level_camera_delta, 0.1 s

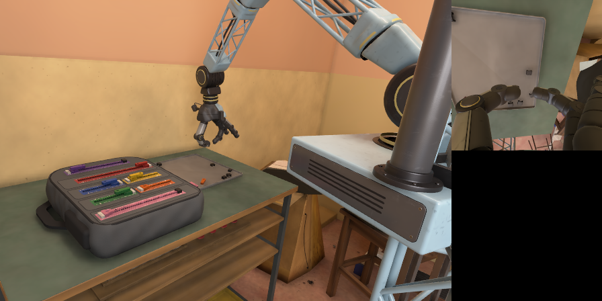R -26 359 1192, 9 99 10, 67 -14 73, 21, tips 0 -23 158, 30 125 157, 0 21 160, -30 124 157. Base. Camera 1184, 3 30 95, 100 -9 0

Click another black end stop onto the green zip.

R510543518501508501500t500500500i500500500m500500500r500500500 B500500500
